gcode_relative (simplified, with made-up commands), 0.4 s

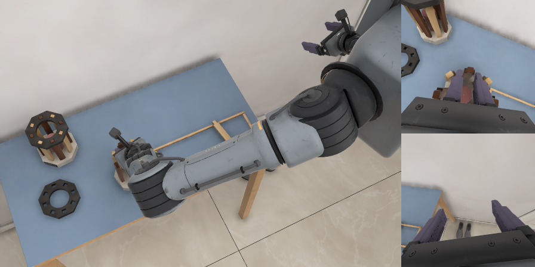R 317 -264 287, 77 -14 -62, -6 -99 15, 94. L 507 408 146, 62 -7 -78, -11 -99 0, 25. Base. Camera -79 687 1493, 30 -33 -90, -70 -71 2

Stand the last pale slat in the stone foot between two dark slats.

T2 G91 G1 X-30.2 Y-16.7 Z53.5 A-5.5 B0.5 C6.4 S24.6
